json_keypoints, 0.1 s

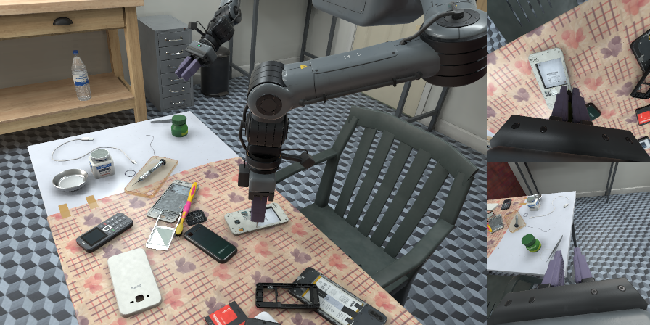R 455 -264 120, 77 28 -57, 35 -94 0, 22. L 483 366 49, 1 0 -100, 44 90 0, 10. Base. Camera 782 882 579, -37 -74 -56, -91 41 5
{"right": {"points": [362.7, -298.4, 189.1, 447.4, -244.6, 120.0, 462.1, -283.9, 120.2]}, "left": {"points": [482.6, 365.5, 169.0, 490.0, 379.1, 49.1, 476.8, 352.2, 48.9]}, "base": [0.0, 0.0, 0.000]}

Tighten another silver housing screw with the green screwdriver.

{"right": {"points": [361.9, -299.1, 189.0, 446.6, -245.1, 120.0, 461.3, -284.4, 120.1]}, "left": {"points": [479.7, 365.5, 163.0, 487.7, 370.7, 43.0, 471.1, 359.5, 43.0]}}
